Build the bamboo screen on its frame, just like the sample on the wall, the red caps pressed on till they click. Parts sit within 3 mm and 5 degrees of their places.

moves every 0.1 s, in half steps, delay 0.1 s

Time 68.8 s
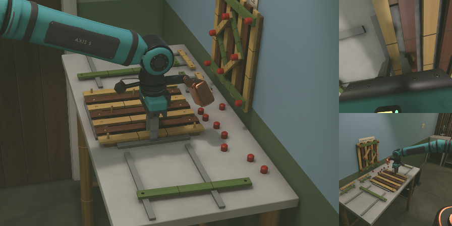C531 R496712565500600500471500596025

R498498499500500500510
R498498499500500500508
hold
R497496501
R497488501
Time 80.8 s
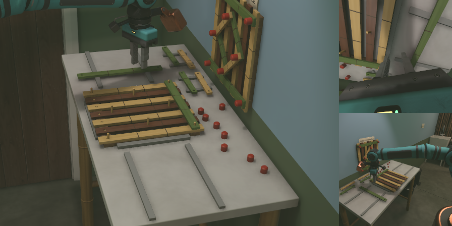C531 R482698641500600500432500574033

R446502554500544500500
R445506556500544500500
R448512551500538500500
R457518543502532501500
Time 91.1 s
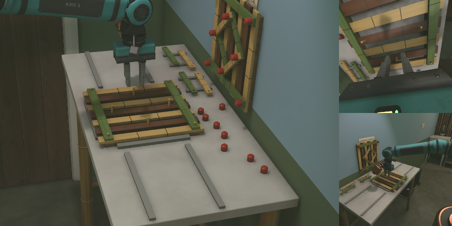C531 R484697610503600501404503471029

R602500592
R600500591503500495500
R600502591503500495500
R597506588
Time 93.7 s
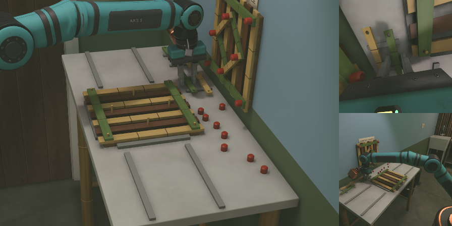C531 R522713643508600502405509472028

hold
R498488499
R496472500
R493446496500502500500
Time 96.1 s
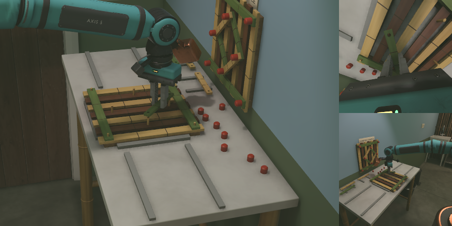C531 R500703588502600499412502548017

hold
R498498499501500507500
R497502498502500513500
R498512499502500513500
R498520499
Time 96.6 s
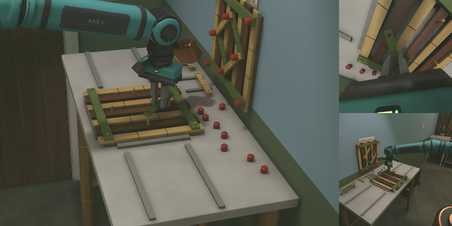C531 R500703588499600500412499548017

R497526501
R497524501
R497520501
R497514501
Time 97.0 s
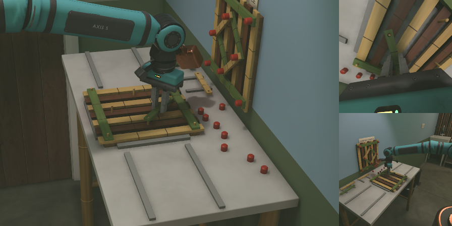C531 R500707588495600500412496548017

R498510499
R498508499
R498506499
hold
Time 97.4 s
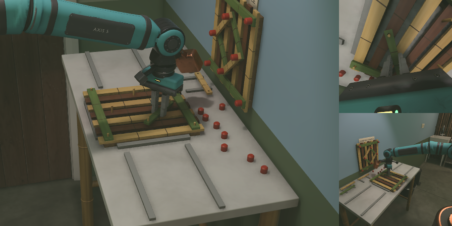C531 R500710588496600500412496548017

hold
hold
R497498501499500502510
hold
hold
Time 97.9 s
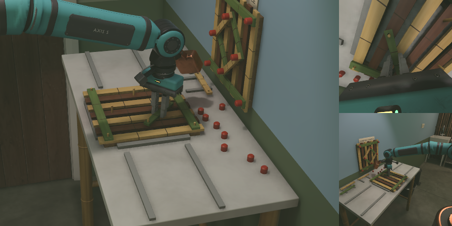C531 R500710588496600500412496548017

hold
hold
hold
R498490499
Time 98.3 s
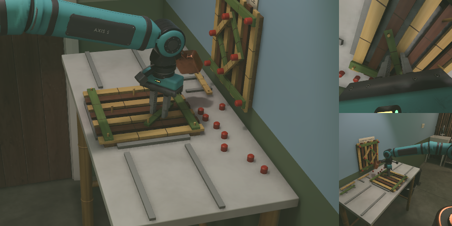C531 R500710588495600500412496548027

R500472500
R501450507501498498500
R502432524501494498500
R503434555500488496500
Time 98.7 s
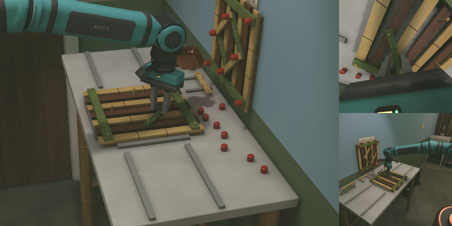C531 R500705589495600500412496547027

R505452588500482496500
R508474612501476494500
R507488626503472495500
R506496627503470495500
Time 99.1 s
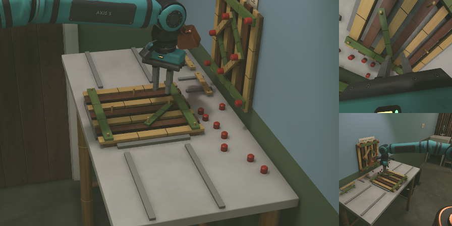C531 R501698604498600500407498537027

R505496629503470495500
R505498629504468493500
R507498630506468494500
R507498630506468494500
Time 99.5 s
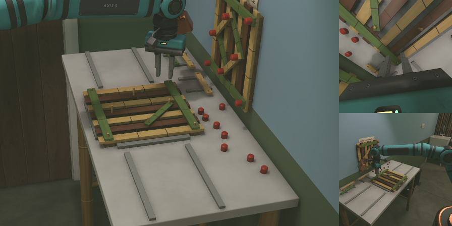C531 R503698626501600501402501520027

R507498630506468494500
R508498628506468494500
R506498627507466495500
R506498627506468497500
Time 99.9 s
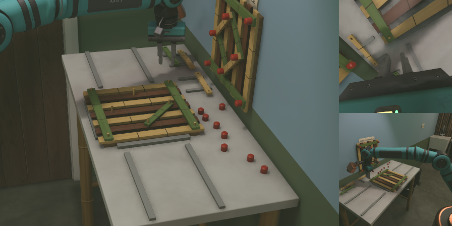C531 R505697648504600505400504500027

R505498629506468497500
R507500630506470497500
R505504629506472497500
R505510618506476497500
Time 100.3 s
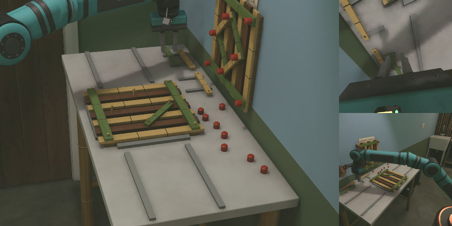C531 R506698671505599509402506481027

R504518599504480498500
R504520569504486498500
R503522543503492499500
R501516519503496499500
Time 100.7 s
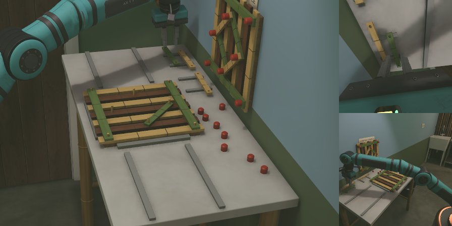C531 R507701687505599511405508470027

hold
hold
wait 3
R500498496
hold
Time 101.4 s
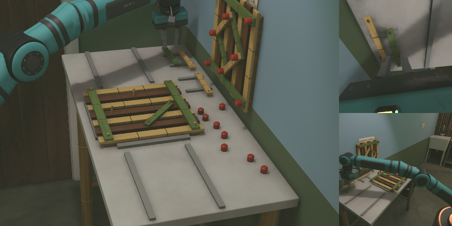C531 R507703689505599512405509469027

R500496496
R500496496
hold
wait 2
R498510499
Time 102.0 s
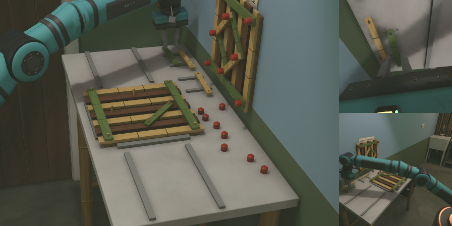C531 R507703689505599512405509469027

R499526502
R501540503
R502544504
R501540503
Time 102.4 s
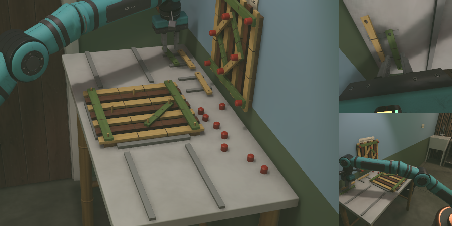C531 R508708689505599512405508469027

R501532503
hold
hold
R499498497
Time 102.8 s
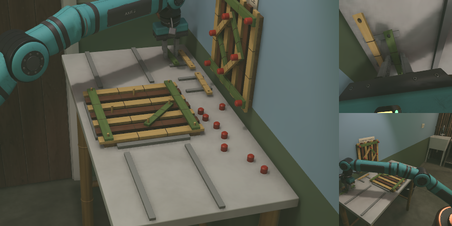C531 R508713690505599512405508469027

hold
R499498497
R499498497500500500473
hold
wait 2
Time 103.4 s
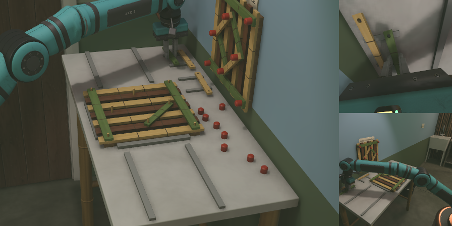C531 R508713690505599512405508469017

R499494497
R498480496
R496458491
R492432482500502500500
R487416467500506500500
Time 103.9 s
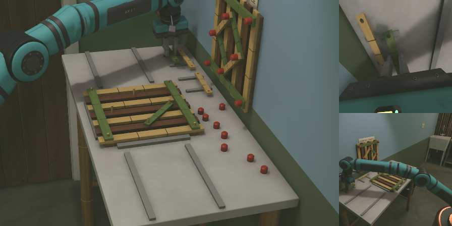C531 R508710690505599512405508469017

R477424439500514500500
R466444410499522502500
R457468386501526503500
R453484377501530503500
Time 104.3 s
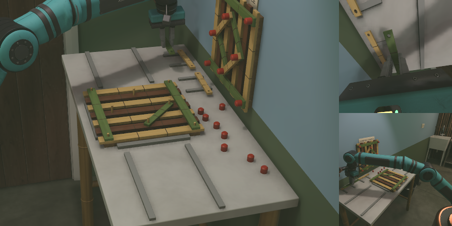C531 R504698679505599511403508478017

R451494371501532503500
R451496368499534502500
R449496367498536503500
R448494369498536503500
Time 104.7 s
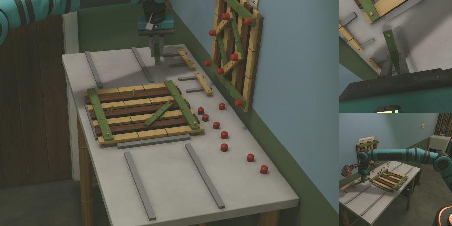C531 R495698657506599511400506497017

R448496369500538504500
R450496370501536503500
R450496370501536503500
R451496368501536503500
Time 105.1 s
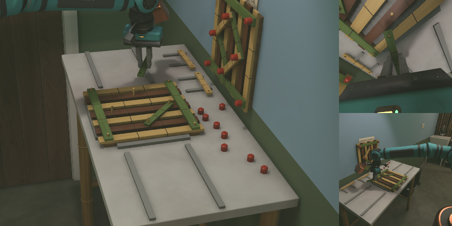C531 R486698635506599510402504519017

R450498370501534503500
R450502370498532503500
R454508387499526502500
R464516406499522502500
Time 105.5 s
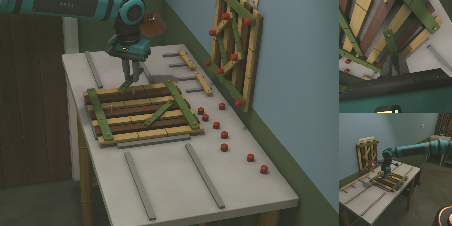C531 R478698613506599509408503539017

R474522437499514502500
R485522462499508502500
R491516483
R497506494500502500500
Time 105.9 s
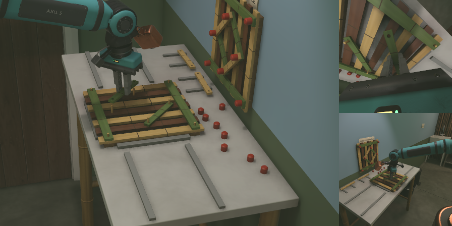C531 R474702603506599508411502546017

hold
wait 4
R497498501
R496498502
hold
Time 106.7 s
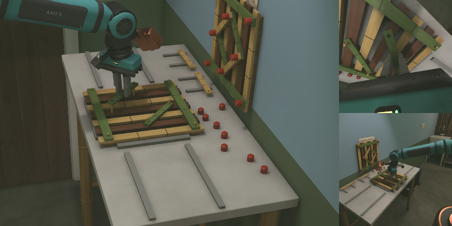C531 R474702602506599508412502547017

hold
hold
R500510500499500497500
R501520498498500495500
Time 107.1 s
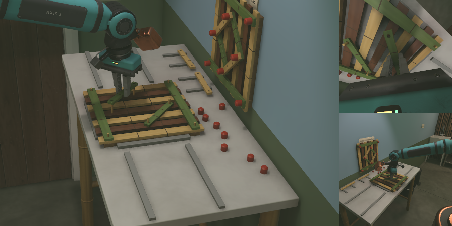C531 R473703603506599508412502547017

R500528500
R498526499
R498520499
R499516497
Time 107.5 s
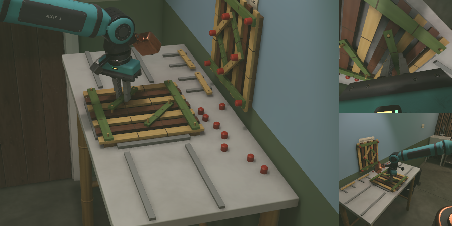C531 R474707603508599507412504547017

R499510497
R498508499
hold
hold
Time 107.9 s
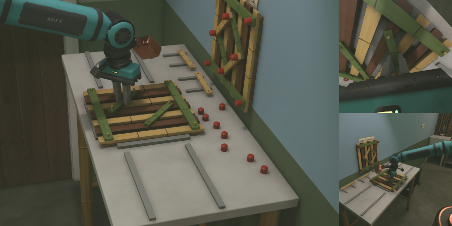C531 R474710602509599508412504547017

hold
R498498499498500499510
hold
hold
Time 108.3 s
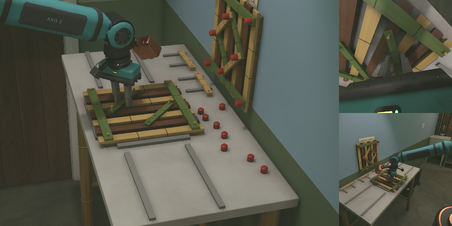C531 R474710602509599507412504547027

hold
R498496499
R497480498
R497462501
R502440513499496497500
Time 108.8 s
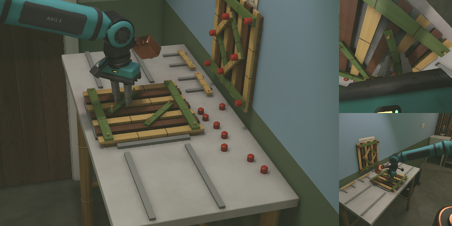C531 R474709602509599507412505547027

R513432533498490496500
R531444563496482495500
R546464593494476494500
R555484609493472492500
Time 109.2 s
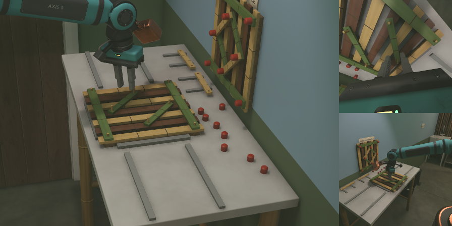C531 R477698609510599506409507541027

R560494617493468489500
R560496617493468489500
R562496618494466487500
R559498619494466487500
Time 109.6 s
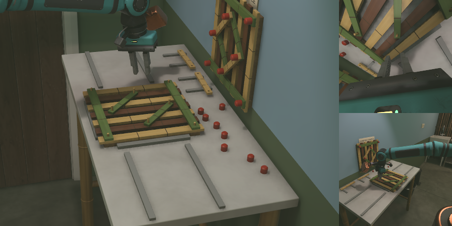C531 R487697629515599503404514523027

R561498620495464485500
R561498620496466486500
R562498618496466486500
R562498618497466485500
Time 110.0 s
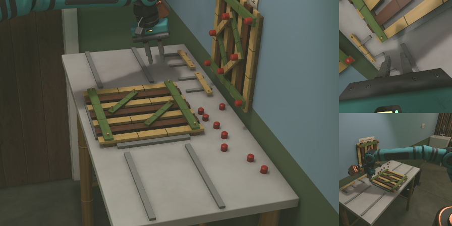C531 R498697650522598503402522502027

R559498619497466485500
R562500618499468486500
R562506613500472488500
R557514599501476489500
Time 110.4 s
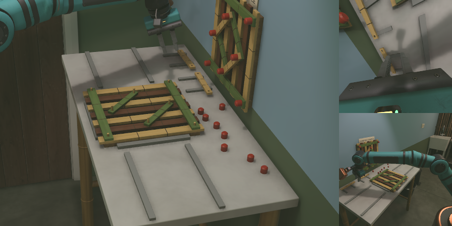C531 R509697670529596506406529482027

R546522577500482491500
R532522548501488494500
R520518525500492496500
R511510509
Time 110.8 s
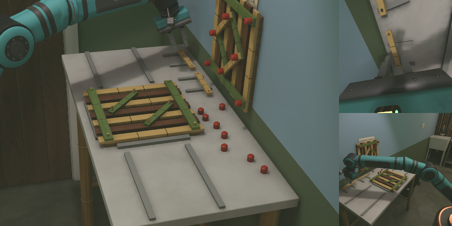C531 R517701683532594509410533472027

hold
R501500498
hold
hold
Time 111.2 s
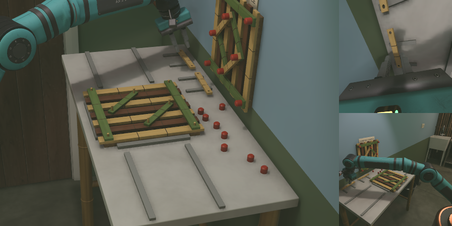C531 R518703684533594510411534471027

hold
hold
R499496497
R500496496
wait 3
